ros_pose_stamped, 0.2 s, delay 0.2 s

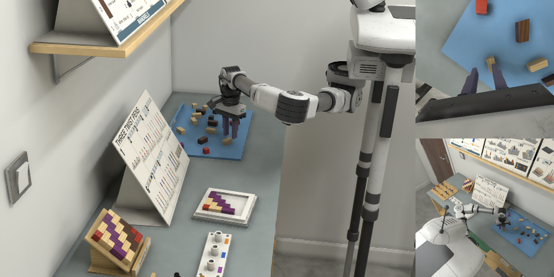R 634 29 917, -2 1 -100, 83 -55 -2, 31. Base. Camera 394 1886 1780, 16 -89 -43, -98 -18 1
pose: {position: {x: 0.6341, y: 0.0290, z: 0.9173}, orientation: {x: -0.881, y: -0.473, z: 0.004, w: 0.009}}
gripper: {position: 0.0309}
base: {forward: 0.0000, left: 0.0000, turn_left: 0.000}

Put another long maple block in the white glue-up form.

pose: {position: {x: 0.6391, y: 0.0025, z: 0.9169}, orientation: {x: -0.867, y: -0.499, z: 0.004, w: 0.003}}
base: {forward: -0.0001, left: 0.0000, turn_left: 0.000}
